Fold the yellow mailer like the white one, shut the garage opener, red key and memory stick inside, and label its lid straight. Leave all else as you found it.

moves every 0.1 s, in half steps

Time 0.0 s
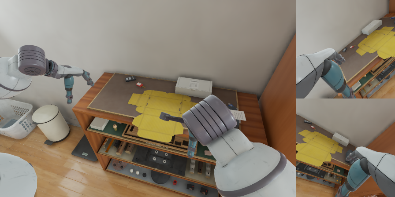C542 R533627336500600501546499589119t521486652i530630654m506630655e577625225 L409628404500600500454500411119t522514652i530370654m506370654e294624376

hold
R500494500 L500494500
R499482498e500502512 L499482498e513508507
R499468498e498498517 L499468498e520508512
R500456500e496488518 L500456500e525500512
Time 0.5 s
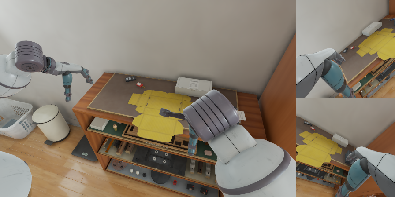C542 R533623336500600501546499589119t521486652i530630654m506630655e576625227 L409624404500600500454500411119t522514652i530370654m506370654e296625378

R500446500e497478520 L500446500e527490512
R500442500502500499500e496470518 L500442500502500499500e524480507
R499452498e496468509 L500452500e518476504
R500456500e496468509 L499456498e515476503
R500456500e496466509 L502458499e516474505
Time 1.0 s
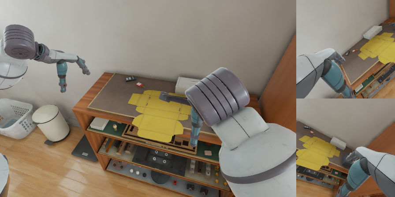C542 R533608336501600502546498589119t521486652i530630654m506630655e575617230 L409609404501600500454501411119t522514652i530370654m506370654e301621379

R501464502e497470506 L501462502e514478504
R500468500e497474506 L501468502e513480502
R500468500e496472505 L500468500e512480500
R500462500e496468505 L500462500e514476501
R500460500e497466506 L500460500e517478502
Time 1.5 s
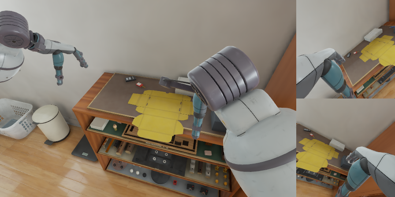C542 R533598336501600502546498589119t521486652i530630654m506630655e575610232 L409599404501600500454501411119t522514652i530370654m506370654e304615380

R499468503498500501500e496470505 L500470500498500501500e517484502
R501484502e496480502 L501484502e514494501
R501498502 L501498502e512502500
hold
hold
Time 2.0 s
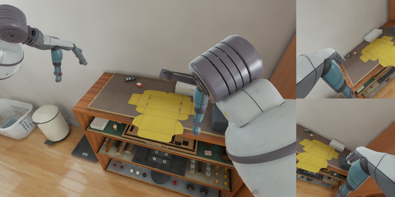C542 R533596336500600501546499589119t521486652i530630654m506630655e574605232 L409597404500600500454500411119t522514652i530370654m506370654e307614380

L500498500
hold
B500502503
B500508515
B500516531
B499523543
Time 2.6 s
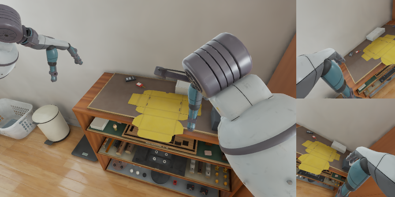C542 R528596342499600501542499591119t521486652i530630654m506630655e571605240 L401596405499600500458500409119t522514652i530370654m506370654e299614378

B499526546
B499523541
B500515528
hold
hold
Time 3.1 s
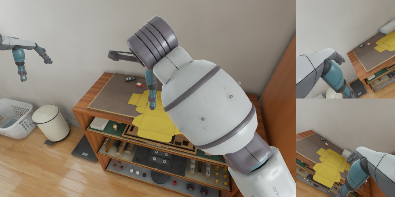C542 R501595362501600500531499595119t521486652i530630654m506630655e560605266 L368597409501600500469500405119t522514652i530370654m506370654e272614368

hold
hold
hold
hold
hold
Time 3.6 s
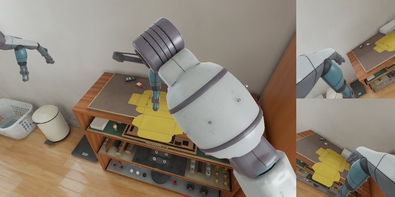C542 R504595361500600501531499595119t521486652i530630654m506630655e561605264 L370597409500600500469500405119t522514652i530370654m506370654e274614369

hold
hold
E502510
E505528
E508543
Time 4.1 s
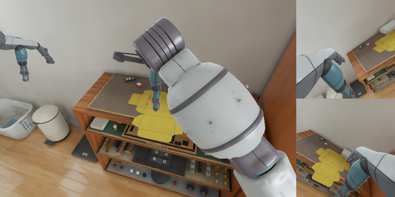C542 R504595361500600501531499595119t521486652i530630654m506630655e561605264 L370597409500600500469500405119t522514652i530370654m506370654e274614369

E508542
hold
hold
hold
hold
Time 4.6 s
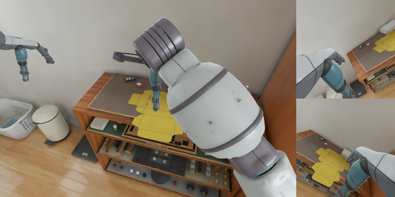C542 R504595361500600501531499595119t521486652i530630654m506630655e561605264 L370597409500600500469500405119t522514652i530370654m506370654e274614369

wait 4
R499500503501500502500
R493500504501498504500
R490500507500498506500
R487500512501498510500e499498503
R484498516502496514500e500500500
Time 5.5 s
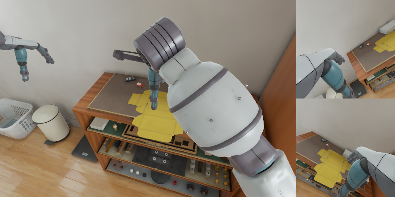C542 R502595363496600501530500595119t521486652i530630654m506630655e560606265 L370597409500600500469500405119t522514652i530370654m506370654e274614369

R478496517503494516500e499498503
R475496520502494520500e499504504
R470492524503494524500e499504504
R466492525503494529500e498506507
R465486528503494530500e498504507
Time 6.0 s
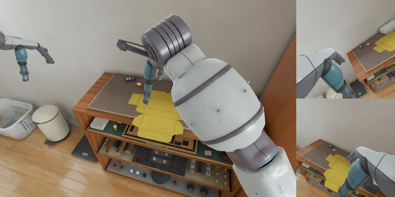C542 R494594368477597503524503597119t521486652i530630654m506630655e560606267 L370597409500600500469500405119t522514652i530370654m506370654e274614369

R463482528504496534500e497502505
R460478532504496539500e498506507
R458472534505496542500e498506507
R459464536504496545500e498504507
R463454537505498549500e497508509
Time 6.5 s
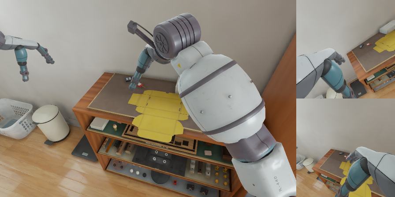C542 R482586377445584504518507598119t521486652i530630654m506630655e559607269 L370597409500600500469500405119t522514652i530370654m506370654e274614369

R464448539504498553500e497510509
R465450541502500558500e497514509
R466454544497500564500e495516510
R463478549488502569500e492530515
R455512552476500570500e489546518
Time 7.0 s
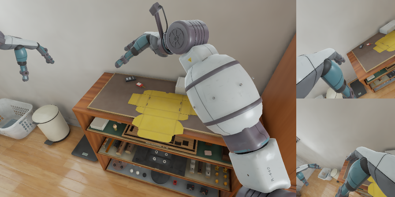C542 R471573388410545502511517598119t521486652i530630654m506630655e558611273 L370597409500600500469500405119t522514652i530370654m506370654e274613369

R449552550467500569500e487554519
R447578544461500563500e485562513
R447594538459500557500e483568512
R448598535457502556500e480570510
R451602538448506562500e479570507
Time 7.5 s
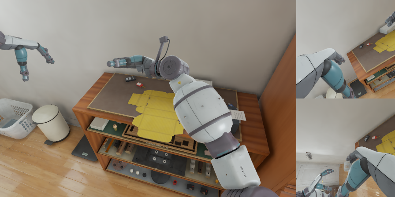C542 R457589399401490496492550586119t521486652i530630654m506630655e554627278 L370597409500600500469500405119t522514652i530370654m506370654e274614369

R457592549437510572500e477568507
R475560560432518576500e478552511
R496518566435522573500e485528513
R514482565441522567500e492504515
R524468562447520565500e497490518
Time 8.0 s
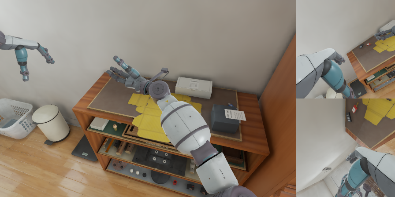C542 R454599416428437530458573553119t521486652i530630654m506630655e549638281 L370597409500600500469500405119t522514652i530370654m506370654e274614369

R532462561449520564500e499484517
R536470560447518565500e497484518
R539476557448516569500
R540486553451516570500
R538496549451516570500
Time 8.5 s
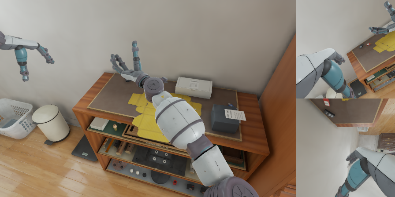C542 R466591433479431569423555531119t521486652i530630654m506630655e547635286 L370597409500600500469500405119t522514652i530370654m506370654e274614369

R537504543451514572500
R535510539454514573500e497484518
R532518536454514575500e496484520
R531522532457514576500e496482520
R527530527459514576500e495482518
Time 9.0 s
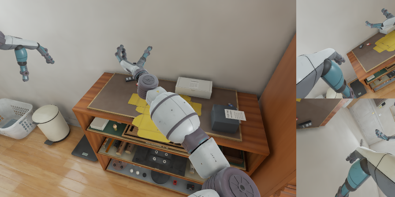C542 R477596444525468591404506528119t521486652i530630654m506630655e547631291 L370597409500600500469500405119t522514652i530370654m506370654e274614369

R524532522463516575500e495482518
R519536515465518576500e495482518
R516540512467518575500e495484518
R515538508468520573500e495482518
R511540503470522572500e497480516
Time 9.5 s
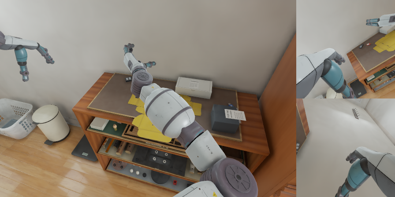C542 R483607448542516589420460545119t521486652i530630654m506630655e545627296 L370597409500600500469500405119t522514652i530370654m506370654e274614369

R508538500474524569500e495482516
R505540496475524567500e495484516
R505540494479526565500e495484516
R506536492480530563500e495482516
R505536490481532560500e493484517
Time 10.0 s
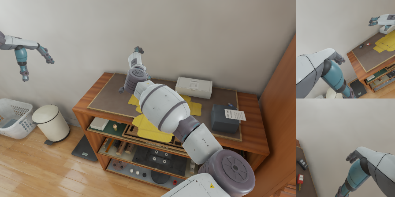C542 R484620447536559572467436569119t521486652i530630654m506630654e544623300 L370597409500600500469500405119t522514652i530370654m506370654e274614369

R509536489479536559500e491482519
R518542490474540556500e490480522
R529542497468536546500e487482525
R535536504465528530500
R533528506464516518500
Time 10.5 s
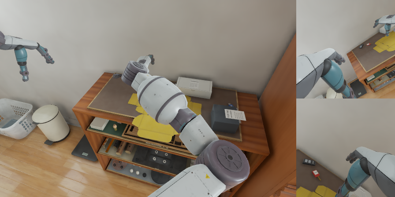C542 R490632444518588543524454585119t521486652i530630654m506630654e541619305 L370597409500600500469500405119t522514652i530370654m506370654e274614369

R526522504466508513500e483490526
R521516502468502510500e483496524
R515516500468498512500
R510512499470496512500
R505508496474496512500
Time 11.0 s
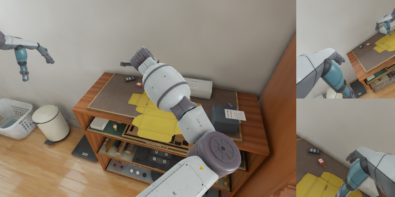C542 R494638443508599515529484594119t521486652i530630654m506630654e537617311 L370597409500600500469500405119t522514652i530370654m506370654e274614369

R500504494476494512500
R500502492477494514500
R496498493479492513500
R494498494483492512500
R494498494485492511500
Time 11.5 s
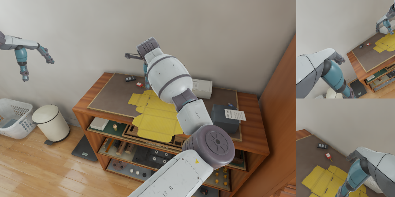C542 R493638441496600495523505597119t521486652i530630654m506630654e534614316 L370597409500600500469500405119t522514652i530370654m506370654e274614369

R494498494487492512500
R492496494489492512500
R494496494490494509500
R494496495492494507500
R495496497494496506500
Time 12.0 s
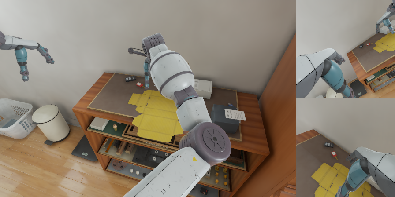C542 R491637439488598485516517597119t521486652i530630654m506630654e532614318 L370597409500600500469500405119t522514652i530370654m506370654e274614369

R495496497495496506500
R497496497497498503500
hold
R500500500498500501500
hold
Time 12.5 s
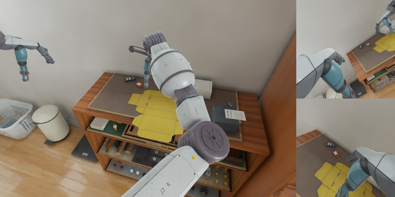C542 R490637438485597482514520597119t521486652i530630654m506630654e532614319 L370597409500600500469500405119t522514652i530370654m506370654e274614369

R500500500
hold
hold
Ri499500500m500492500
Ri496500500m500460493
Ri493500499m501433467
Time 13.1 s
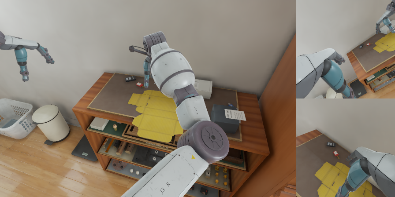C542 R490637438485597482514520597110t521486652i527629653m506604652e532614319 L370597409500600500469500405119t522514652i530370654m506370654e274614369

Ri493500499m502438446
Rm501466453
Rm501491471
Rm501498490
Rm501499494
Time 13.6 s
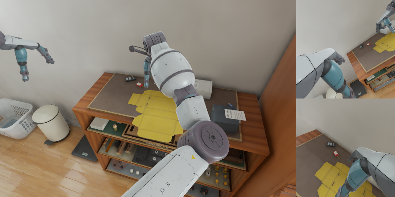C542 R490637438485597482514520597086t522486652i522629653m508555596e532614319 L370597409500600500469500405119t522514652i530370654m506370654e274614369

hold
Rt500502501i500491502 L508504498t500498501i500502501m500502500e498498501
Rt500505501i500488502 L538518486504500499500t500495501i500505501m500506500e494482500
Rt500508501i500486501 L568536477508500498500t500492501i500508501m500509500e501468504
R500498500t500511501i500488500 L588544468510500497500t500490501i500509500m500510500e512466513
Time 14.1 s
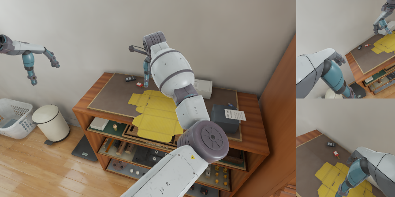C542 R490636438485597482514520597073t522491653i522615654m509554593e532613319 L380602406501600503469503405109t522507653i530378655m506377654e274610369

Rt500512501i500489500 L596550466511498496500t500490500i500510500m500511500e533482525
Ri500490500 L596550466511498496500t500489500i500510500m500511500e553504536
Rt500505498i500489500 L597550467511500494500t500489500i500510500m500511500e567520540
Rt500506499i500489500 L596552466509500495500t500489500i500511500m500511500e576526541
Rt500508499i500489500 L596550466510500497500t500489500i500511500m500511500e575506539
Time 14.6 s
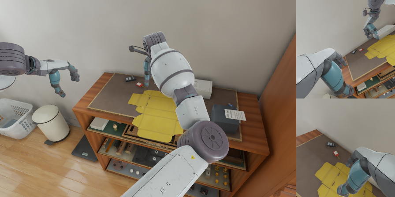C542 R490637438485597482514520597050t522506653i522598654m509554593e532614319 L405615397504599512471513405075t522490653i530394655m506394654e288611378

R500498500503500501500t499510500i500489500 L596548466510500497500t500490500i500510500m500510500e572490536
Rt500511500i500495500 L596548466511500496500t500497500i500502500m500501500e582502535
Rt500511500i501496500 L596552464511500494500t500486499i500509499m500505499e596522533
Rt500511500i500498500 L596552466511500494500t500501500i500502500m500502500e591506530
Rt500511500 L594552466510500497500t500499500e594490527
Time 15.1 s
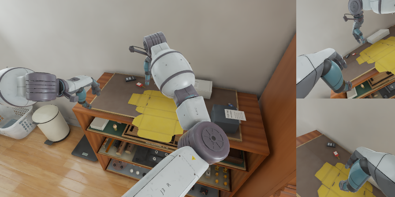C542 R490637438485597483514519597030t521522653i522589654m509554593e532614319 L430628388507597522472523407056t522480653i530404654m506402654e311612387

Rt500506500i501492499m500500499 L594548466510500497500e601500523
Rt500498500i500499500m499500500 L596552464510500497500e608522518
Rt500499500 L596550466511498496500e611528513
Rt500501500i500501500 L597550468511498496500e611528507
Rt501513498i501489498m500500498 L596550466511500496500e609524501
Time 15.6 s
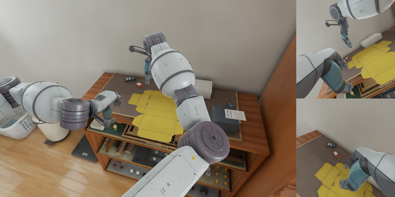C542 R490636438485597483514519597025t521525653i523587654m508554593e532614319 L455641380509595531474532409058t522481653i530403655m506402654e340615391

Rt500501500i500501500m501500500 L594552464510500497500e609528493
Rt500501500i500501500 L594552464510500497500e604526490
Rt499497501i499507501 L594552466511500494500e602526485
Rm500500501 L587556469511500494500e592532479
L560560479508500498500e562532483
